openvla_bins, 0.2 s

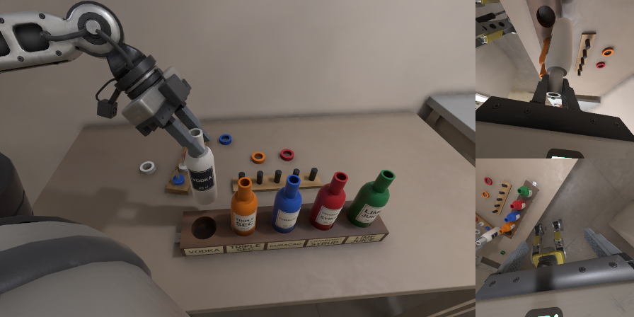R 323 -68 63, 0 71 71, 81 42 -42, 110. L -68 -29 409, 56 66 50, 21 -69 69, 25. Base. Head 36 45. Camera 1299, 0 -71 -71

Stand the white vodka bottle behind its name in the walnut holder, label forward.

128 128 128 128 128 128 255 126 157 114 127 140 141 1 128 128 128 128 128
